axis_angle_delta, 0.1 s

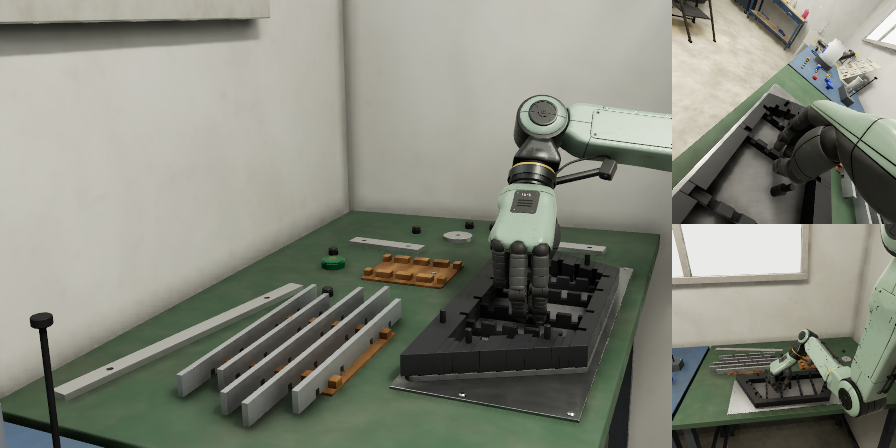R 489 156 36, 0 1 -100, 12 99 1, 11, tips 19 41 149, 31 71 150, 8 71 150, -14 51 68. Base. Camera 426 1174 417, 31 -92 -25, -95 -31 -4

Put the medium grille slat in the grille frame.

position: 0.0 0.0 1.5; gripper: 1.7; thumb: 0.1 -0.3 0.0; index: 0.0 0.2 0.0; middle: 0.0 0.4 0.0; ring: 0.0 -0.3 0.8
base: 0.0 0.0 0.0
